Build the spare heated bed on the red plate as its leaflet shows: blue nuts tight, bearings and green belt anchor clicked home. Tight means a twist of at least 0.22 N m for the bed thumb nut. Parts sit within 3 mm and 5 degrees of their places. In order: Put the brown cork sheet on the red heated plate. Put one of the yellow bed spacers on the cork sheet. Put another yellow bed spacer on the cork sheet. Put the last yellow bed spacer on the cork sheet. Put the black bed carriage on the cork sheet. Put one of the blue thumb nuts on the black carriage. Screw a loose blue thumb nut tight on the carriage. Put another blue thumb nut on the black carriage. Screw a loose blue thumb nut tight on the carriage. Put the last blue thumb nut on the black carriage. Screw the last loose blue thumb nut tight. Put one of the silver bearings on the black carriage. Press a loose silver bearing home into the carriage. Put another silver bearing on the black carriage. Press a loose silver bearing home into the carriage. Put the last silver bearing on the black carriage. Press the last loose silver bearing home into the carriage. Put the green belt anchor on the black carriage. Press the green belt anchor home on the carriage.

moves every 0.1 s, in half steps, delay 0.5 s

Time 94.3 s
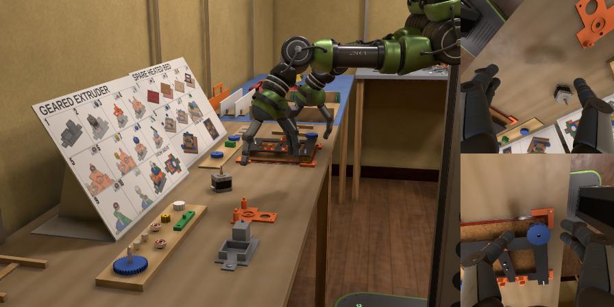C516 R561599639503600499596497474074t500454645i512545647m488545647e654524667 L521587543500600500413500450121t500570646i512431647m488431647e623525549

R557500469t500510500
R531500443t500513500
R492498430t500513500
R455498433
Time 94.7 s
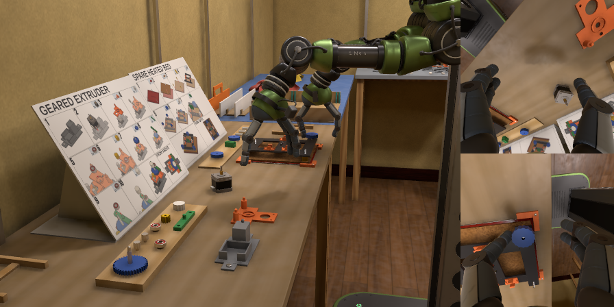C516 R568598639510599497596490474079t500449646i512545647m488545647e657522669 L521587543500600500413500450121t500570646i512431647m488431647e623525549

R435500463498496500500t500499500
R432500496t500494501
R451500535t500489501
R479502564t500484501
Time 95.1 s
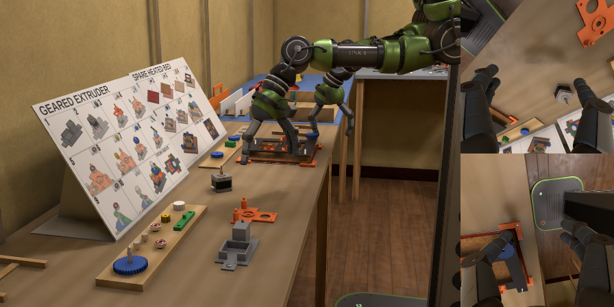C516 R578598639511599498595488472074t500454645i512545647m488545647e661520675 L522587544500600500413500450121t500570646i512431647m488431647e623525549

R516502574t500481501
R550506571t500480500
R571510536t500493500
R568504494t500504501
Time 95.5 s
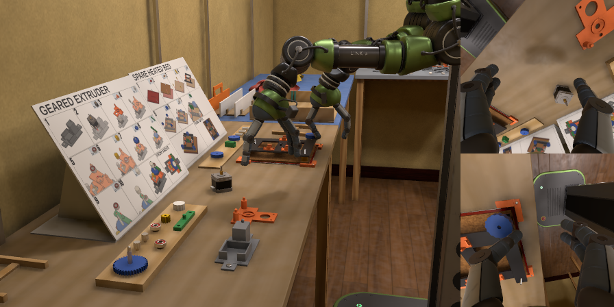C516 R571598630511599497596488474060t500468644i512545647m488545647e653523672 L522587543500600500413500450121t500570646i512431647m488431647e623525549

R541500455t500508501
R511500434t500514502
R470498427t500517502
R437498435t500511501
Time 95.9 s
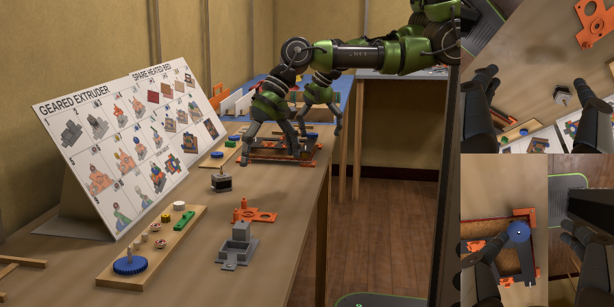C516 R569598638511599497596489475085t500443644i512545647m488545647e658522669 L521588543500600501413500450121t500570646i512431647m488431647e623525549

R427498474
R436500517t500492500
R465502553t500487500
R500502574t500483500
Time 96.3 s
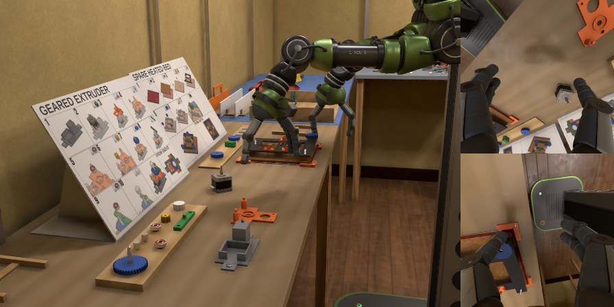C516 R579599639512599498595488471082t500446645i512545647m488545647e661520676 L522587545499600500413500451121t500570646i512431647m488431647e623525549

R538504573t500483500
R567506552t500493500
R570502508t500503500
R557500469t500508501
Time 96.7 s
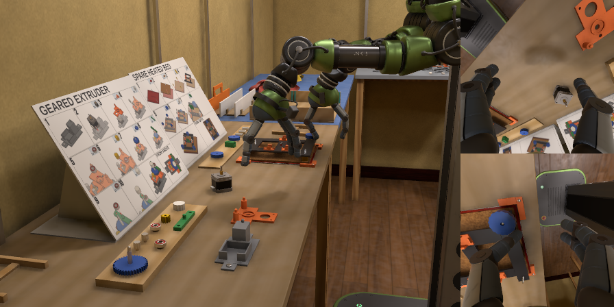C516 R570598630511599497596488474061t500467645i512545647m488545647e653523671 L522587542500600501413500450121t500570646i512431647m488431647e623525549

R523500440t500512501
R486498426t500514501
R449498433t500509501
R429500460
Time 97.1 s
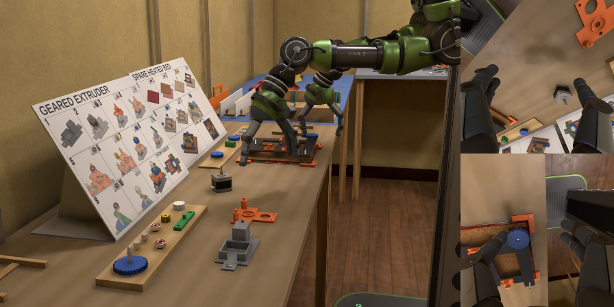C516 R571598640511599497596488475086t500442644i512545647m488545647e660521670 L521587544500600500413500450121t500570646i512431647m488431647e623525549

R434502505t500494501
R451502541t500489501
R486502566t500485500
R522502577t500482500
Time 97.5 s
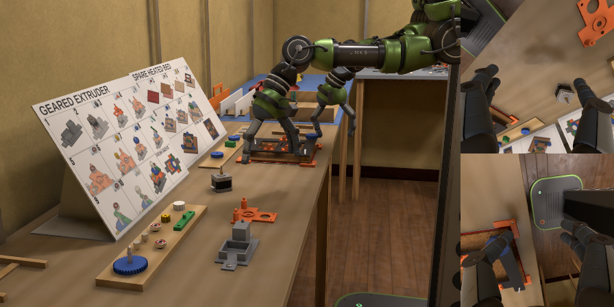C516 R578598636511599497595489472072t500457645i512545647m488545647e659520676 L522587544499600500413500450121t500570646i512431647m488431647e623525549

R556506563t500487499
R571504530
R560500485t500506501
R535500449t500510501
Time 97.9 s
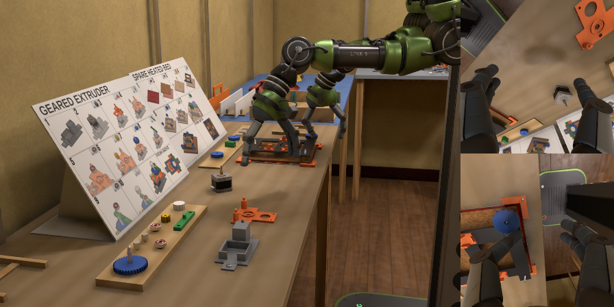C516 R569598631511599496596488474062t500466645i512545647m488545647e653523671 L522587542500600501413500450121t500570646i512431647m488431647e623525549

R482500428t500514502
R430498416t500514501
R407498438t500505501
R418498482t500491501
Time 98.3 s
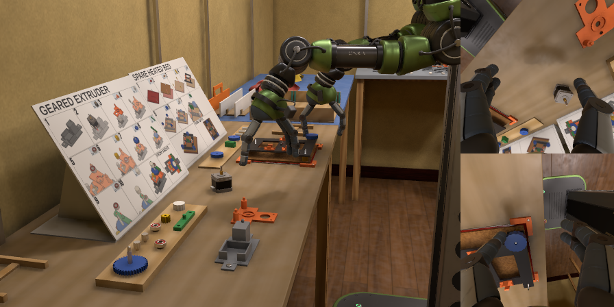C516 R573598641511599497596488474088t500441644i512545647m488545647e661521671 L521587544500600500413500450121t500570646i512431647m488431647e623525549

R465502537t500485501
R512502570t500486500
R556500577t500491500
R584500568t500495500
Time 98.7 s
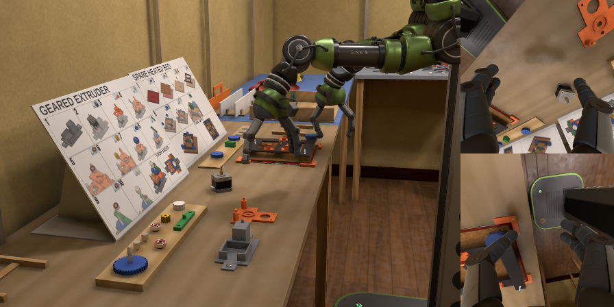C516 R576598634511599497595488471063t500465645i512545647m488545647e656522675 L522587544499600500413499450121t500570646i512431647m488431647e623525549

R587502536t500503500
R568502496t500511501
R523500455t500511501
R480500432t500506500
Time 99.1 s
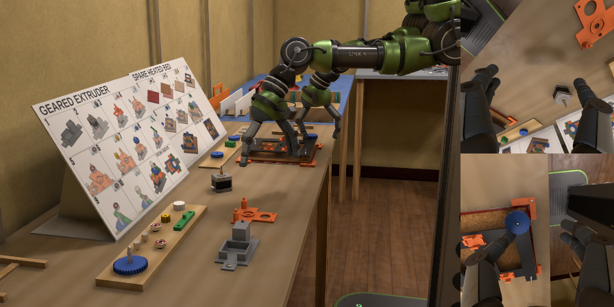C516 R566598633511599497596488474075t500453646i512545647m488545647e653524669 L521588543500600501413500450121t500570646i512431647m488431647e623525549

R440500427
R419498436
R417498466t500491500
R428500496t500483501
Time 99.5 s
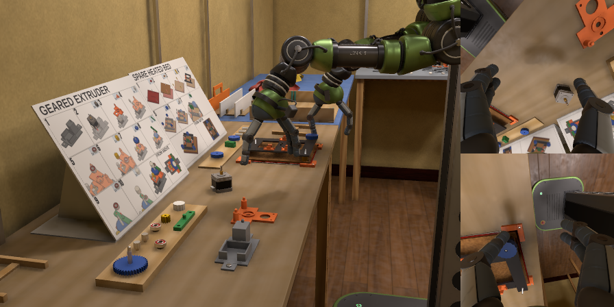C516 R578598641511599497596489474081t500448645i512545647m488545647e664519674 L522587544500600500413500450121t500570646i512431647m488431647e623525549

R456502515t500483501
Rt500494500
Rt500501500
hold
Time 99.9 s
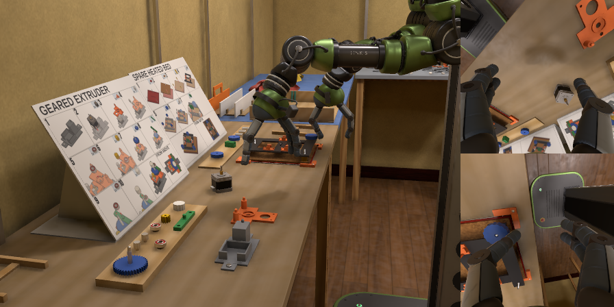C516 R574598632511599497596488473061t500467644i512545647m488545647e655522674 L522587544499600500413500450121t500570646i512431647m488431647e623525549

Rt500503500
hold
R500500500
hold
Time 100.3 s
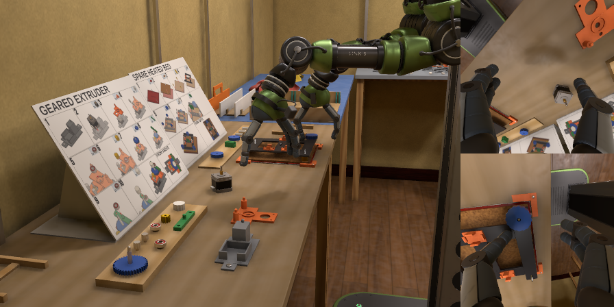C516 R565598631511599497596488474079t500450646i512545647m488545647e650525668 L521587543500600500413500450121t500570646i512431647m488431647e623525549

hold
R500500500
hold
hold
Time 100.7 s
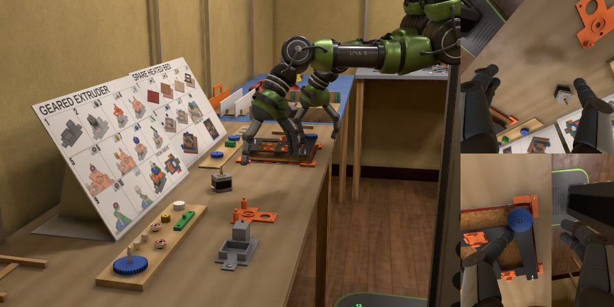C516 R565598631511599497596488474075t500453645i512545647m488545647e650525668 L522587543500600500413500450121t500570646i512431647m488431647e623525549

R498502512502500506500
R495504526504500512500t500504500i500496500m500496500
R493506538504500516500t500512500i500488500m500488500
R491506540504500516500t500512500i500488500m500488500
R485504532504500512500t500504500i500497500m500497500
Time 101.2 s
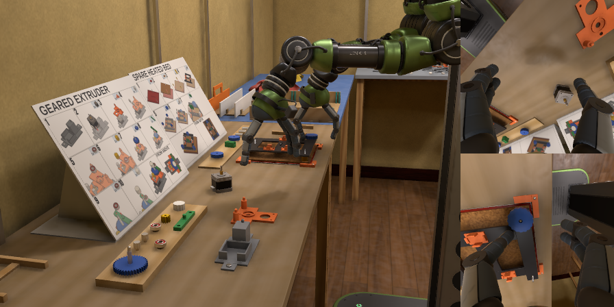C516 R565598632511599497596488474075t500453645i512545647m488545647e650525668 L522587543500600500413500450121t500570646i512431647m488431647e623525549

R482502522t500516497i500488498m500488498
Rt500528491i500478495m500478495
R490500504t500536485i500470491m500470491
Rt500492502i500506501m500506501
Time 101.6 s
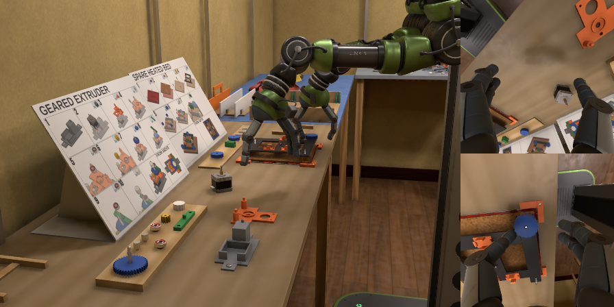C516 R563599635506600498596494474062t500460646i512539647m488539647e652524669 L521587543500600500413500450121t500570646i512431647m488431647e623525549

Rt500498502i500500501m500500501
Rt500512498i500489498m500488498
Rt500528489i500477493m500476493
Rt500528487i500477492m500476492
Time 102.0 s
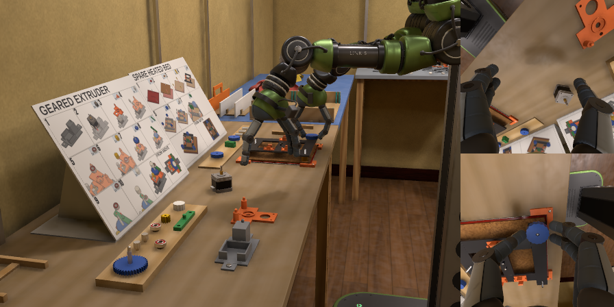C516 R561600639502600500596498474030t500477643i512523644m488524645e654524668 L522587543500600500413500450121t500570646i512431647m488431647e623525549

Rt500526489i500478493
Rt500529486i500476491m500475491
Ri500475491m500474491
Rt500529486
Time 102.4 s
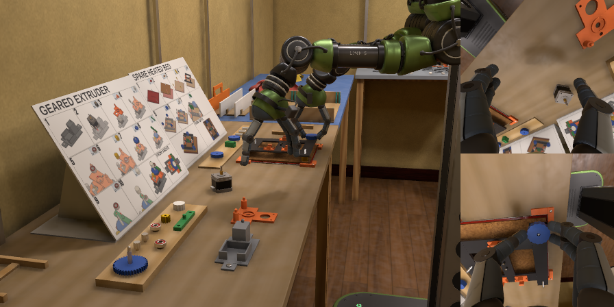C516 R561600639502600500596498474030t500477644i512523645m488524645e654524668 L522587543500600500413500450121t500570646i512431647m488431647e623525549

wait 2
R500498500500534500500
R502498500500570500500
R502498500502600500500
R502498500504606502500
R502498500504582502500
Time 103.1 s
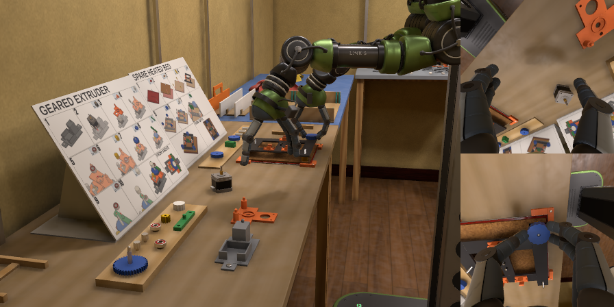C516 R561600639502600500596498474028t500478643i512522645m488524646e654524668 L522587543500600500413500450121t500570646i512431647m488431647e623525549

hold
hold
hold
R500498500500504500500
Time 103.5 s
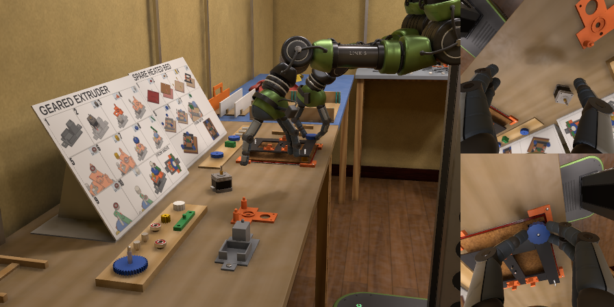C516 R561600639503600499586497449027t500478643i512522645m488523646e650525667 L521587543500600500413500450121t500570646i512431647m488431647e623525549

hold
Rt500523491i500482494m500480493
Rt500508497i500494498m500493498
Rt500499500i500501500m500501500
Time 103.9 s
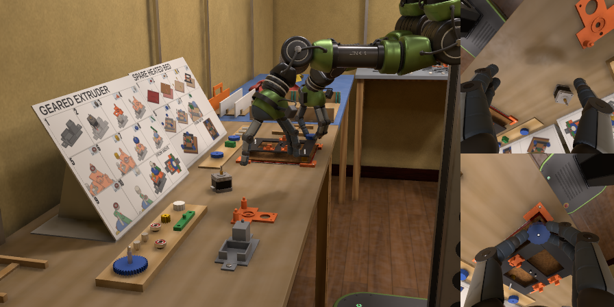C516 R561600639501600500564499423027t500478643i512521645m488523646e646526666 L521587543500600500413500450121t500570646i512431647m488431647e623525549

Rt500498500i500502500m500502500
Rt500497500i500503500m500503500
Rt500496500i500503500m500503500
Rt500493501i500508500m500505500
Ri500507501m500505501
R502500500t500495502
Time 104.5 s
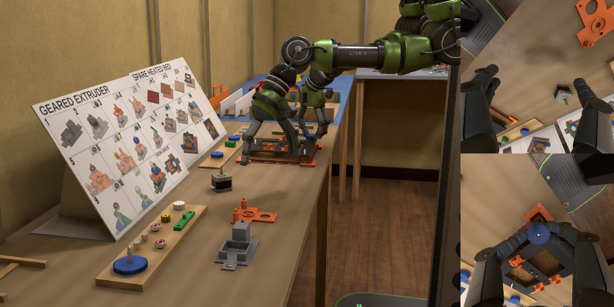C516 R561600639502600499563498422030t500477643i512522646m488525646e645526666 L522587543500600500413500450121t500570646i512431647m488431647e623525549

Rt500497501
R502498500m500501500
R502482500i500501500
R496466502
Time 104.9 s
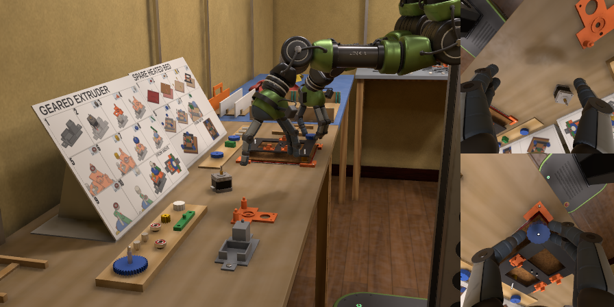C516 R561599639501600499563499422038t500472644i512527646m488528646e645526666 L521587543500600500413500450121t500570646i512431647m488431647e623525549

R472456511500494500500
R439460525500486500500
R399474540500476500500
R371490551500470502500
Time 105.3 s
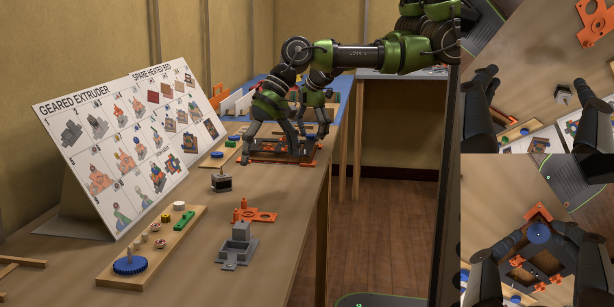C516 R561599639502600500563499422048t500467645i512532647m488532647e645526666 L521587543500600500413500450121t500570646i512431647m488431647e623525549

R353500559500466502500
R345504562500464502500
R340506564502464504500
R342508564502464504500
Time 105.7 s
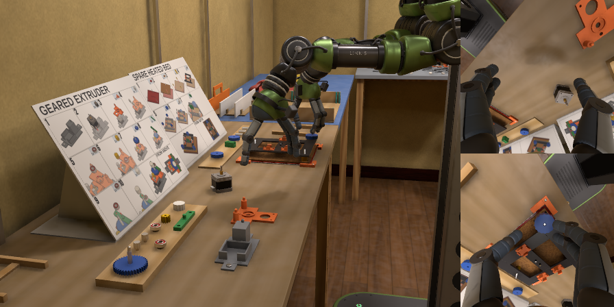C516 R556594641502600499566498425048t500467645i512532647m488532647e645526665 L522587543500600500413500450121t500570646i512431647m488431647e623525549

R351508563502466504500
R363506557500468504500
R389504545500474504500
R417502534500480502500
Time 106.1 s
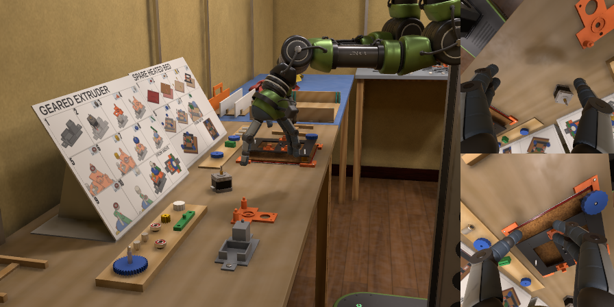C516 R533594649502600499578498438048t500467645i512532647m488532647e632528657 L521587543500600500413500450121t500570646i512431647m488431647e623525549

R450500521
hold
hold
R500498500500498502500
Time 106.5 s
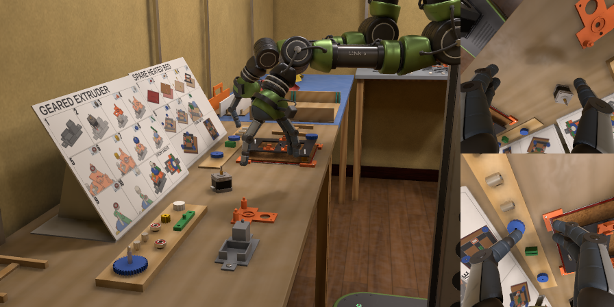C516 R510595659501600500588499453048t500467645i512532647m488532647e613527655 L521587543500600500413500450121t500570646i512431647m488431647e623525549

hold
hold
hold
hold
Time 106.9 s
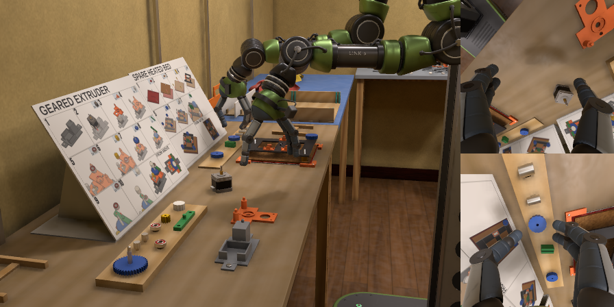C516 R501595662501600500591499459048t500467645i512532647m488532647e603525656 L521587543500600500413500450121t500570646i512431647m488431647e623525549

hold
hold
R504498500
hold
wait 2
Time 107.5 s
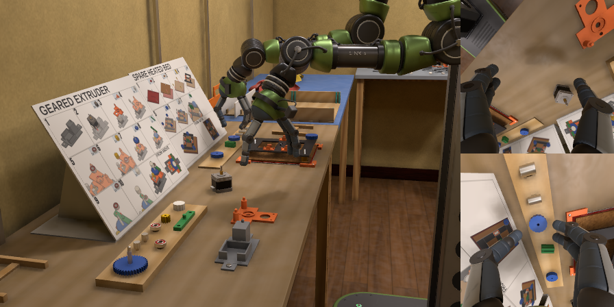C516 R501595662500600500591500460048t500467645i512532647m488532647e603525656 L521587543500600500413500450121t500570646i512431647m488431647e623525549

R502512498
R502524498502498500500
R502538496
R502542498
R502542498
R502538500
R502526500
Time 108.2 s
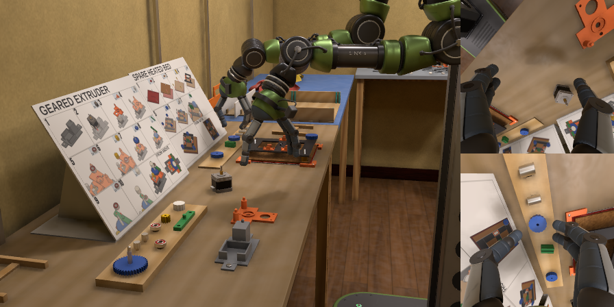C516 R501596662500600500591500460048t500467645i512532647m488532647e603525656 L521587543500600500413500450121t500570646i512431647m488431647e623525549

hold
hold
Rt500504500i500496500m500496500
Rt500511500i500489500m500489500
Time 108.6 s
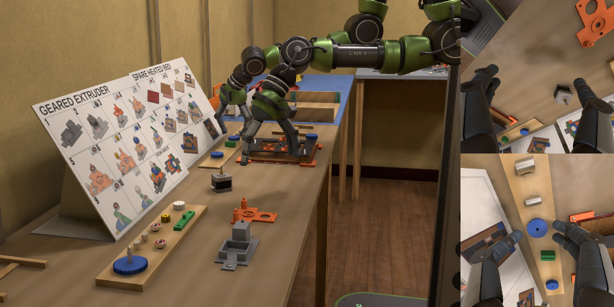C516 R502602662500600501592500460048t500467645i512532647m488532647e601524656 L521587543500600500413500450121t500570646i512431647m488431647e623525549

Rt500503500i500497500m500497500
Rt500502500i500498500m500498500
Rt500501500i500499500m500499500
Rt500507499i500494499m500494499
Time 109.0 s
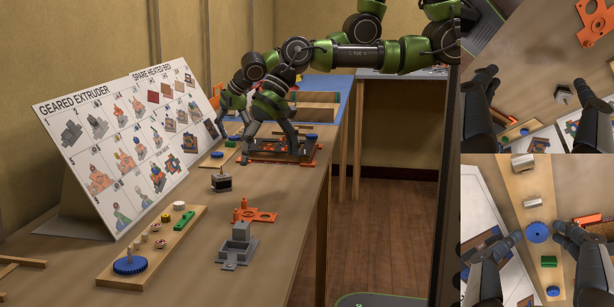C516 R501605662500600501592500460048t500467645i512532647m488532647e600524656 L521587543500600500413500450121t500570646i512431647m488431647e623525549

Rt500503500i500497500m500496500
Rt500501500i500499500m500498500
Rt500505499i500496499m500495499
Rt500511497i500492498m500491498
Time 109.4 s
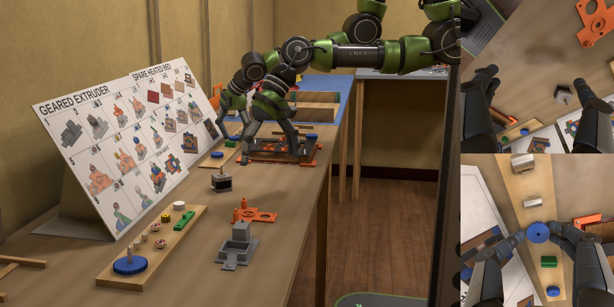C516 R502605662500600501592500460037t500472645i512527647m488527647e600524656 L521587543500600500413500450121t500570646i512431647m488431647e623525549

Rt500512496i500491497m500490497
Rt500513496i500490498m500489497
Ri500490497
hold
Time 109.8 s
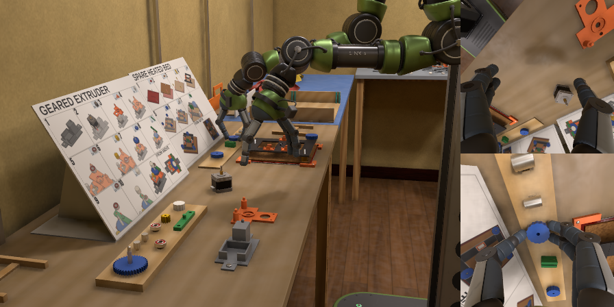C516 R502605662500600501592500460033t500475645i512525647m488525647e600524656 L521587543500600500413500450121t500570646i512431647m488431647e623525549

hold
R500484500
R502466498
R504442492
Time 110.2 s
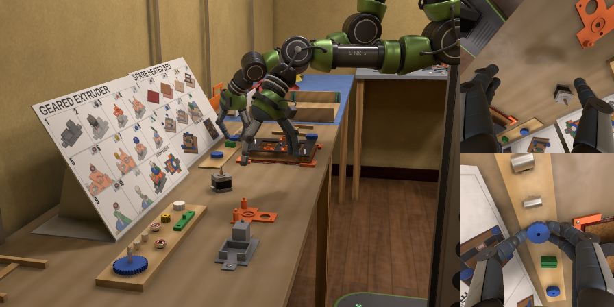C516 R502605662500600501592500460030t500477645i512524646m488524647e600524656 L521587543500600500413500450121t500570646i512431647m488431647e623525549

R510430478
R521440444498498500500
R534460411498496498500
R547484381498492496500
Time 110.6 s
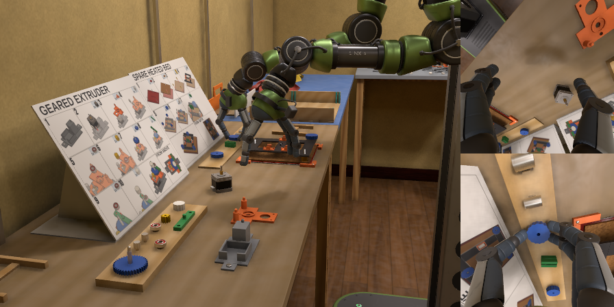C516 R501604662500600501592500460030t500477645i512523646m488524647e600524656 L521587543500600500413500450121t500570646i512431647m488431647e623525549

R551494365498492496500
R551502367498492496500
R547502377498494496500
R538502403498494498500
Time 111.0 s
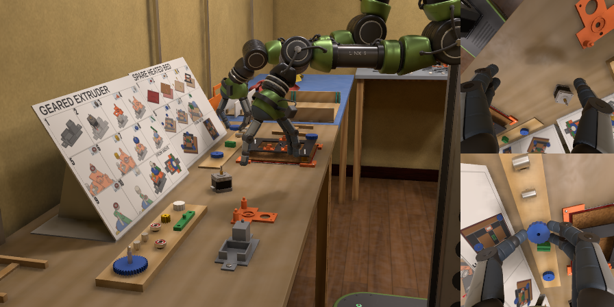C516 R503595657500600500592500461030t500477645i512523646m488524647e604525655 L521587543500600500413500450121t500570646i512431647m488431647e623525549

R530502427498496498500
R519500456
R511500476
hold
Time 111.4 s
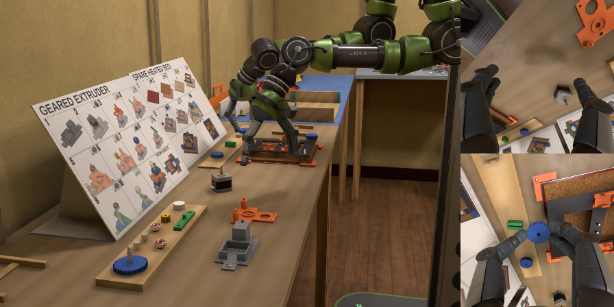C516 R510594637502600500593498464030t500477645i512523646m488524647e609526652 L521587543500600500413500450121t500570646i512431647m488431647e623525549

hold
hold
hold
R504498504
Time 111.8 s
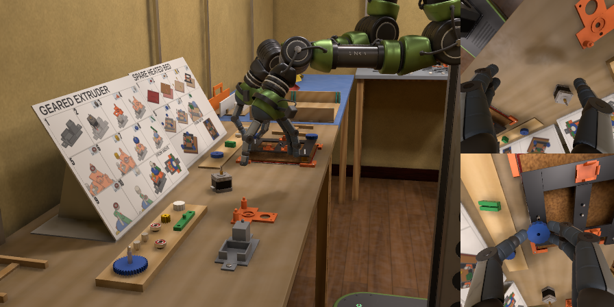C516 R515594626503600499594497466030t500477645i512523646m488524647e610526650 L521587543500600500413500450121t500570646i512431647m488431647e623525549

R504500508
R506502512
R506504514
R506504514
R506504514
R506504514
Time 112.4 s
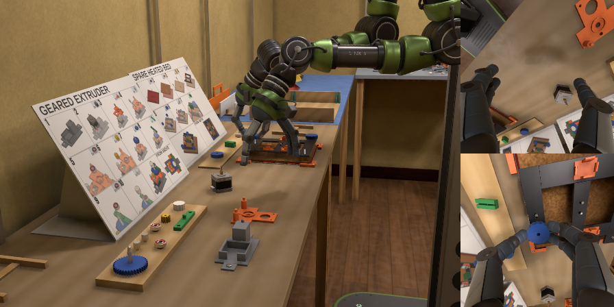C516 R515595625503600499594497466030t500477645i512523646m488524647e610526650 L521587543500600500413500450121t500570646i512431647m488431647e623525549

R506504514
R506504514
R506504512m500488496
R506508510
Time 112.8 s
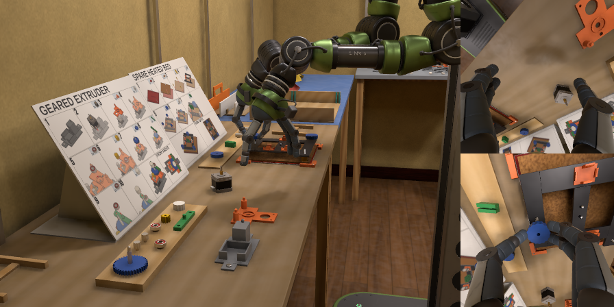C516 R515595627503600499594496466030t500477645i512523646m488524647e611526650 L521587543500600500413500450121t500570646i512431647m488431647e623525549

R506510506
R504514504
R504518504
R502500500500500500500
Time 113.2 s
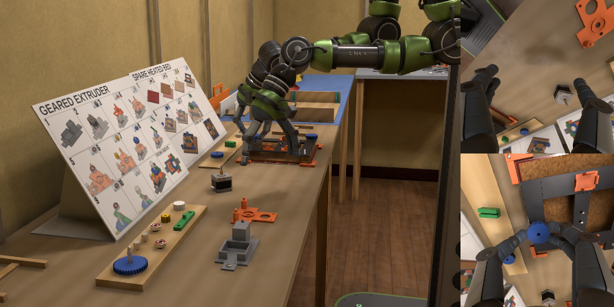C516 R516596629503600499594497466030t500477645i512523646m488524647e612527651 L521587543500600500413500450121t500570646i512431647m488431647e623525549

R504498502
hold
hold
hold
